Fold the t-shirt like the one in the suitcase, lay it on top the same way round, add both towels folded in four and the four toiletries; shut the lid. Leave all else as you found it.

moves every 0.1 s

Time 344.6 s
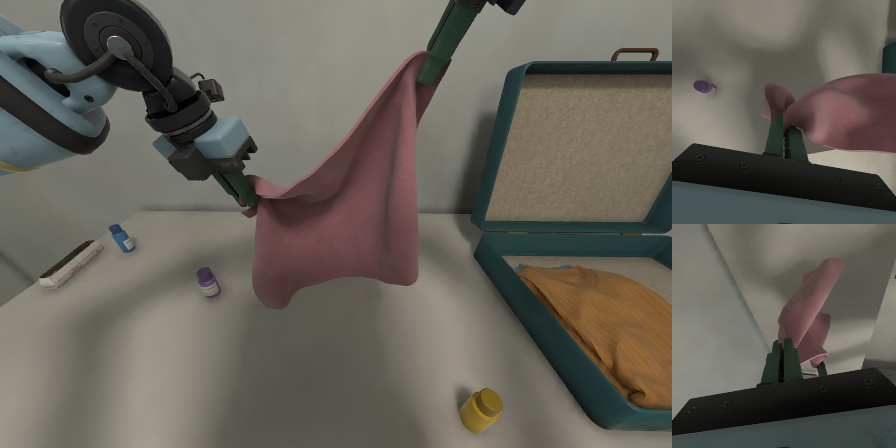C536 R527503330474588539496539408003e591506278 L465545327523593529595486471005e392524274 E500534

R488484500502502493500 L512531499498494491500
R489485500502502493500 L516532500498494490500
R489486500502502493500 L518531500498495490500
R487486500502501493500 L520529499498495491500
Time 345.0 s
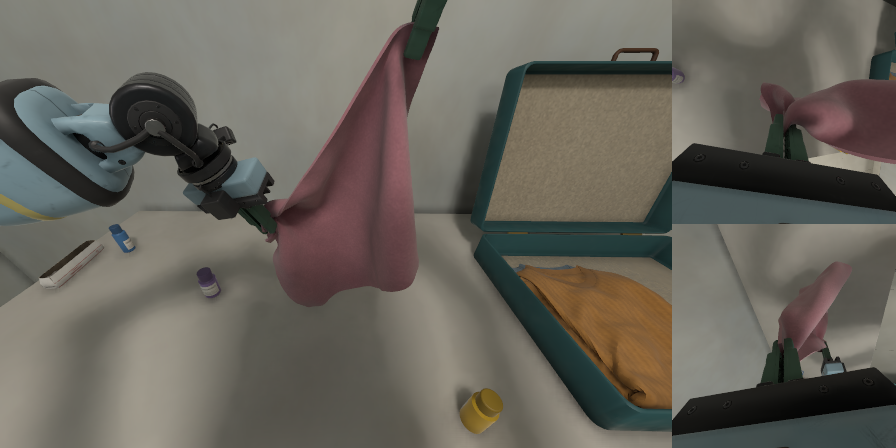C536 R522496330485590542498542409003e580498276 L472560327534590529594471481005e389533275 E500534

R485486500502501493500 L521527500498495491500
R482485500501502493500 L523526500497494489500
R480485500501502493500 L523523499496494489500
R482488500501501493500 L520518499497495491500
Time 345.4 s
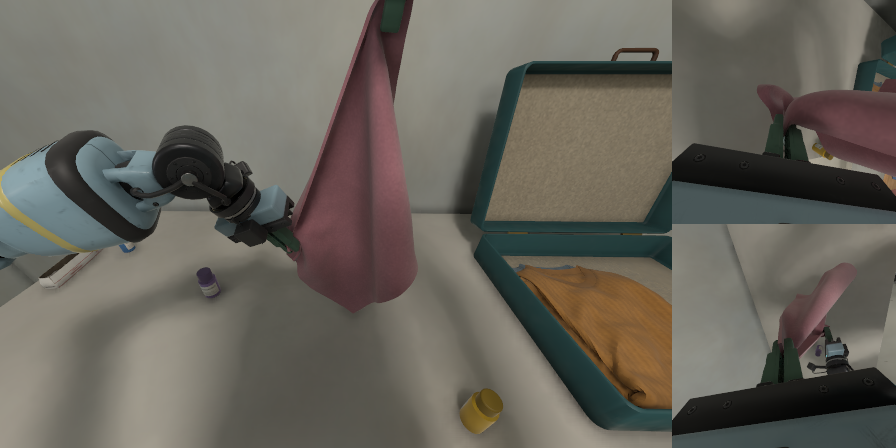C536 R515491330495590543500543410003e565492272 L481569327543586528590458489005e390541277 E500534

R487491499500501495500 L516513500498496493500
R494494499 L509508500e501503501
hold
R500498500501500500500
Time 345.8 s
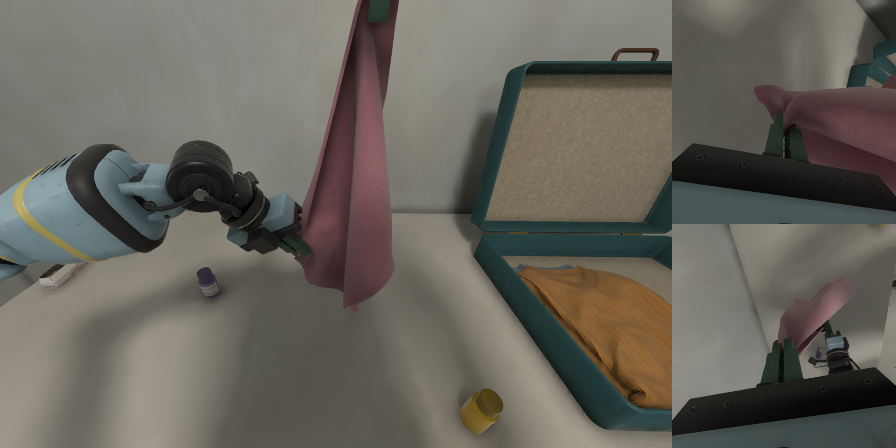C536 R511488330499590543501543410003e557490270 L485572327548583529588452493005e391543278 E500534

hold
L500500500500500500500
hold
R501498499
